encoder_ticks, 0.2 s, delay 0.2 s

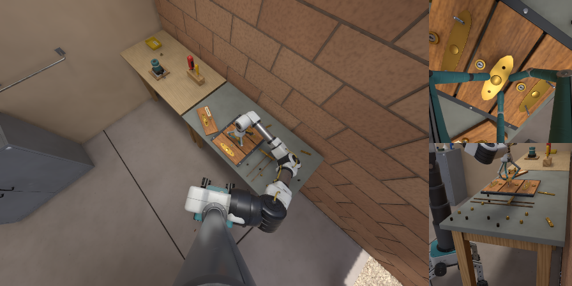R joints 52 30 -61 92 -126 97 85, 510 -80 43, 4 -3 -100, -82 57 -5, 41, tips 0 -30 171, 22 13 170, -22 13 170. Torso joints 464. Base. Camera 34 5 1123, 35 8 -93, 21 -98 0
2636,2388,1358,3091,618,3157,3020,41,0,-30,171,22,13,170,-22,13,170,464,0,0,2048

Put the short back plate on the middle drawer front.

2627,2395,1361,3100,613,3141,3026,26,0,-23,168,21,8,169,-21,8,169,464,0,0,2048
